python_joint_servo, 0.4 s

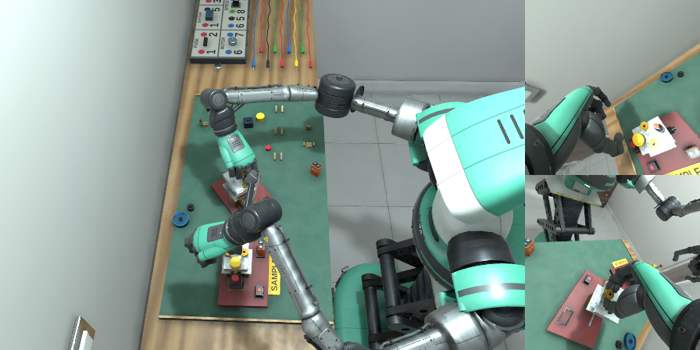R joints 94 32 -66 57 113 -110 -91, 554 -180 146, 1 0 -100, -57 82 0, 20, tips 14 28 125, 24 63 125, 6 63 125, -10 42 61, -22 40 55. L joints 95 28 -62 89 55 -94 51, 607 81 213, 0 0 -100, -100 0 0, 38, tips 15 -10 114, 15 -83 115, 6 -43 74, -10 -41 66, -22 -39 60. Torso joints 216. Base. Camera 488 522 1157, 2 -57 -82, -100 -2 0
right.servo_j([1.647, 0.555, -1.155, 0.990, 1.975, -1.913, -1.589])
right.gripper.move(0.020)
right.move_thumb(0.014, 0.028, 0.125)
right.move_index(0.024, 0.063, 0.125)
right.move_middle(0.006, 0.063, 0.125)
right.move_ring(-0.010, 0.042, 0.061)
right.move_little(-0.022, 0.040, 0.055)
left.servo_j([1.663, 0.491, -1.089, 1.561, 0.953, -1.644, 0.896])
left.gripper.move(0.038)
left.move_thumb(0.015, -0.010, 0.114)
left.move_index(0.015, -0.083, 0.115)
left.move_middle(0.006, -0.043, 0.074)
left.move_ring(-0.010, -0.041, 0.066)
left.move_little(-0.022, -0.039, 0.060)
torso.move(0.216)
base.move(0.000, 0.000, 0.000)

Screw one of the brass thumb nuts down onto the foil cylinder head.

right.servo_j([1.650, 0.551, -1.157, 0.985, 1.971, -1.919, -1.591])
right.gripper.move(0.016)
right.move_thumb(0.014, 0.030, 0.124)
right.move_index(0.024, 0.060, 0.125)
right.move_middle(0.007, 0.060, 0.125)
right.move_ring(-0.010, 0.041, 0.066)
right.move_little(-0.022, 0.039, 0.060)
left.move_index(0.015, -0.082, 0.115)
left.move_middle(0.006, -0.044, 0.074)
left.move_little(-0.021, -0.039, 0.060)
base.move(0.000, 0.000, 0.001)
